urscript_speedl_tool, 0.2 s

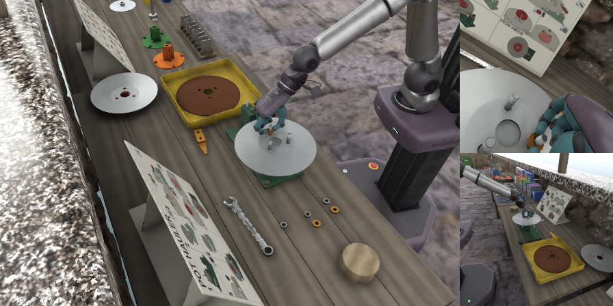R 126 778 812, 4 100 -8, -91 1 -41, 8, tips 18 30 107, 18 62 109, 7 45 62, -10 43 56, -22 42 51. Base. Camera 1674, 1 73 68, 100 -1 0

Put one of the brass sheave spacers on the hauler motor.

speedl(in_tool([0.002, -0.001, 0.019, 0.00, 0.00, 0.00]), a=5)
rq_move(255)
set_thumb([0.000, 0.000, 0.000])
set_index([0.000, 0.000, 0.000])
set_middle([0.000, 0.000, 0.000])
set_ring([0.000, 0.000, 0.000])
set_little([0.000, 0.000, 0.000])
set_base([0.000, 0.000, 0.00])
